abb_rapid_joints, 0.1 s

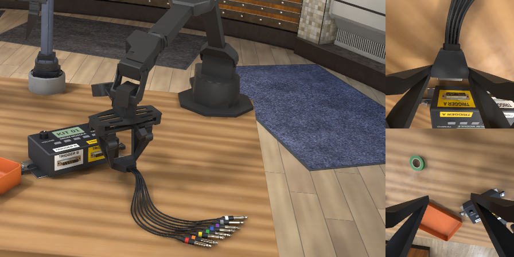R joints 61 34 36 0 113 60, 293 -42 1037, -3 -6 -100, -3 100 -6, 66. L joints 29 36 73 6 73 -121, 490 207 839, -7 -7 -100, 53 -85 2, 52. Camera 1562 187 1398, -90 14 -41, 11 99 9
T_ROB_R: MoveAbsJ [61.4,34.4,36.3,0.1,113.4,59.6], vmax, fine, tool0;
T_ROB_R: g_MoveTo 66.0;
T_ROB_L: MoveAbsJ [29.3,35.9,72.5,5.5,73.0,-120.5], vmax, fine, tool0;
T_ROB_L: g_MoveTo 51.8;

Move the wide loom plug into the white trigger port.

T_ROB_L: MoveAbsJ [29.6,36.8,70.3,5.6,74.1,-119.9], vmax, fine, tool0;
T_ROB_L: g_MoveTo 41.8;
